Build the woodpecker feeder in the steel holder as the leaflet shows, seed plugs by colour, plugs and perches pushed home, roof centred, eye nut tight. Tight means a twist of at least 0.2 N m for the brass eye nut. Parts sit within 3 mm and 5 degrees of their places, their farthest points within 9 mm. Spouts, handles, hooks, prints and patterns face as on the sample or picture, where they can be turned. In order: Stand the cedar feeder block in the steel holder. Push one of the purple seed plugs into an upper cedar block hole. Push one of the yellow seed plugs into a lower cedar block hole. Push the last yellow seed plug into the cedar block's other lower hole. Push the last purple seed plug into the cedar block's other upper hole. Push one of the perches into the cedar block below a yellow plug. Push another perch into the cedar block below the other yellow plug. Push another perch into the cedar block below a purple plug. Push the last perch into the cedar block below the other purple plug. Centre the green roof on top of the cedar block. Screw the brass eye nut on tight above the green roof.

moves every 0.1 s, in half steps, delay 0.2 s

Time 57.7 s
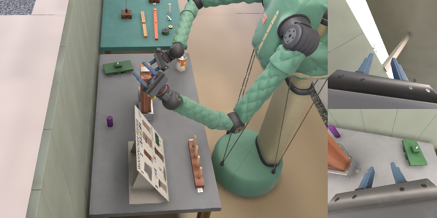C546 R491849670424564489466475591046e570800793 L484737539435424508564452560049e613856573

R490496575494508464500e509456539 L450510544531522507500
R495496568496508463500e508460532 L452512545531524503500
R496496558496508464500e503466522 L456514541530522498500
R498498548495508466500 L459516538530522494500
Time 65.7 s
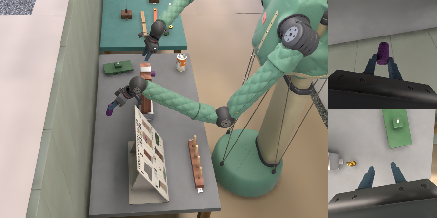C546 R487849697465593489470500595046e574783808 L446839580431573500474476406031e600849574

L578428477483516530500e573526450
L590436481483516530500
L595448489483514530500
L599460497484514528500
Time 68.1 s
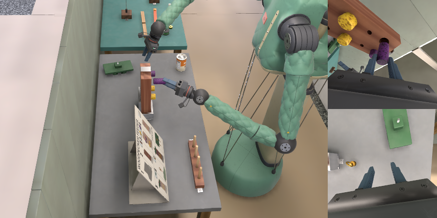C546 R487849697465593489470500595046e574783808 L514817610408481534504409459031e676862545

L498498499
hold
hold
hold
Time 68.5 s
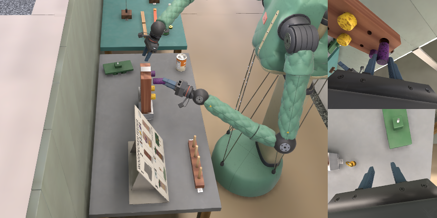C546 R487849697465593489470500595046e574783808 L513817610408481534504409459031e676862545

L498500499
L492502497
L491500497
L491500497
L488500498
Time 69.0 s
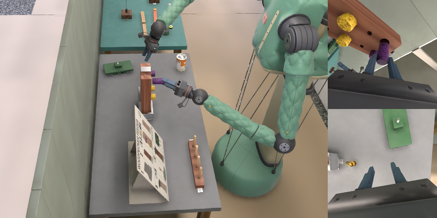C546 R487849697465593489470500595046e574783808 L512818610408481534504409459031e675862545

L486500497
L482498498
L475498498
L471498498
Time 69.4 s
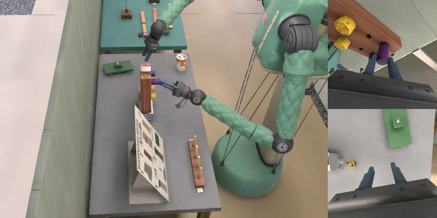C546 R487849697465593489470500595046e574783808 L509818610408481534504409459031e672862545

L467498497
L467498497
L467498497
L467498497
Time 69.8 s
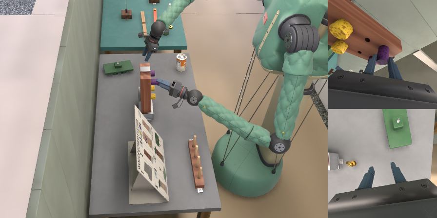C546 R487849697465593489470500595046e574783808 L505818609408481534504409459031e668861544

L469496497
L479498499
L480498497500498500500
hold
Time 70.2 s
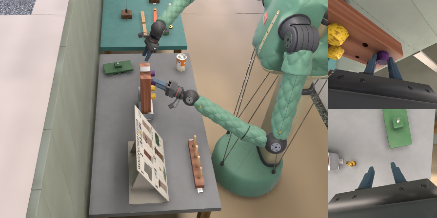C546 R487848697465593489470500595046e574783808 L500818609408481535503409459031e663861543

hold
L492498499
L502498501500498500515
L504498499
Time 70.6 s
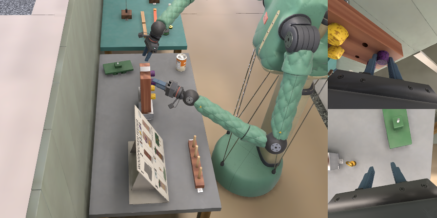C546 R487849697465593489470500595046e573783808 L500818609408481535503409459031e663860543

hold
hold
hold
hold
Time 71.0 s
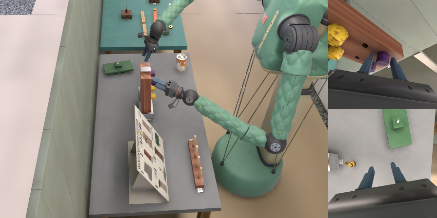C546 R486849697465593489470500595046e574783808 L500818609408482534503409459046e663861543

hold
hold
hold
hold
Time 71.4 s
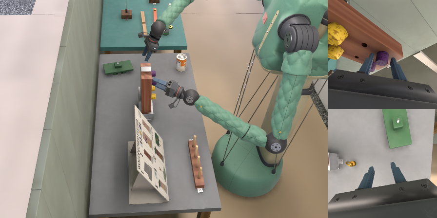C546 R487849697465593489470500595046e574783808 L501818609408481534503409459046e664861544

L504498499
hold
hold
hold
L532504492501498498500
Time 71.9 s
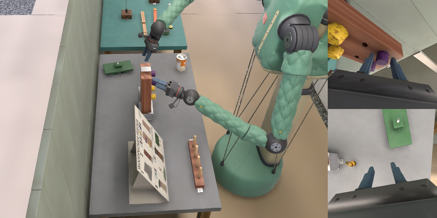C546 R487849697465593489470500595046e574783808 L501818609408481534503409459046e664861544

L563510484505496493500
L579522464510490484500
L576532447515486476500e596506523
L569542431517484470500e592502522
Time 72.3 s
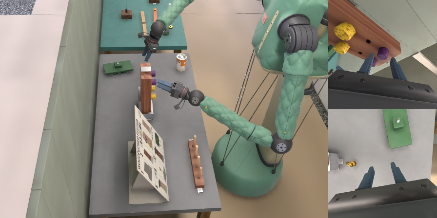C546 R487849697465593489470500595046e574783808 L509820607406484532501410457046e671861544

L558544425518482468486e581498516
L553546421518482468500e571494510
L549542422517482470500e560492504
L547540421517482470500e551490501
